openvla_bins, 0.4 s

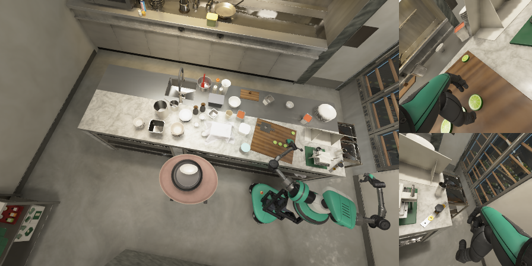R 1599 446 1640, -5 38 93, 77 -57 28, 26, tips 16 18 107, 16 76 107, 6 43 75, -10 40 66, -21 39 59. L 1061 141 2001, -6 37 93, -45 82 -36, 58, tips 15 -10 124, 24 -83 125, 6 -83 125, -10 -40 66, -21 -39 60. Base. Camera 1925, 5 -37 -93

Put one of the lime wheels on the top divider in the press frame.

128 128 128 128 128 128 70 128 128 128 128 128 128 128 128 128 128 128 128 128 128 128 128 130 131 128 128 128 154 128 128 128 128 128 128 128 128 128 128 128 128 128 128 128 128 128 128
